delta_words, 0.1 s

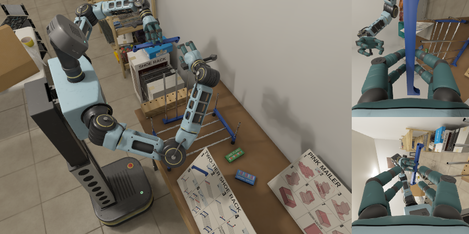R 31 666 829, -34 23 91, 15 97 -19, 34, tips 18 -25 131, 19 25 131, -19 25 131, -19 -25 131. L -97 743 995, 35 44 -83, -27 89 36, 11, tips 19 14 130, 19 -14 131, -19 -14 131, -19 14 130. Base. Camera 1273, -1 81 59, 100 1 0

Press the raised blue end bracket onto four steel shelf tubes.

R right 8 up 16 near 28 cw 1 tipright 4 open 1t500499500i500501500m500501500r500500500 L right 28 down 6 near 20 tipaway 17 cw 2 tipleft 5 close 11t500475487i500536476m500536476r500466478 B500500500
